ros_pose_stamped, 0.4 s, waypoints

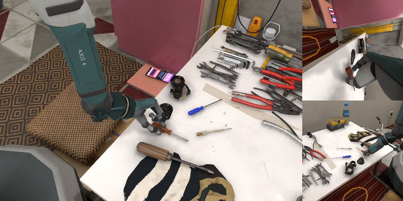R 470 -312 414, 6 -63 -78, 100 8 1, 6, tips 15 33 124, 15 62 125, 7 45 64. Camera 80 -556 1086, 53 37 -76, 58 -82 0
pose: {position: {x: 0.4704, y: -0.3124, z: 0.4141}, orientation: {x: 0.642, y: 0.690, z: -0.224, w: 0.250}}
gripper: {position: 0.0058}
thumb: {thumb_x: 0.0152, thumb_y: 0.0328, thumb_z: 0.1242}
index: {index_x: 0.0153, index_y: 0.0625, index_z: 0.1249}
middle: {middle_x: 0.0069, middle_y: 0.0447, middle_z: 0.0636}

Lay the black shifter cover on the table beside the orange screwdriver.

pose: {position: {x: 0.4702, y: -0.3124, z: 0.4138}, orientation: {x: 0.642, y: 0.689, z: -0.224, w: 0.250}}
gripper: {position: 0.0080}
thumb: {thumb_x: 0.0152, thumb_y: 0.0306, thumb_z: 0.1243}
index: {index_x: 0.0153, index_y: 0.0647, index_z: 0.1249}
